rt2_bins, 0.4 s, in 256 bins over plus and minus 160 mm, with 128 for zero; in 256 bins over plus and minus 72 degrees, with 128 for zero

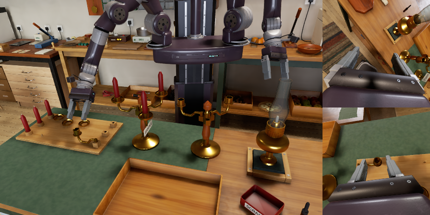R 423 -524 130, 74 -13 -66, -16 -99 1, 54. L 301 311 236, 55 5 -83, 43 -87 23, 94. Base. Camera 1247 -93 633, -87 -8 -49, -6 100 -5

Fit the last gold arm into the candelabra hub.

0 128 127 126 128 128 128 107 128 128 128 128 128 128 0 128 128 128
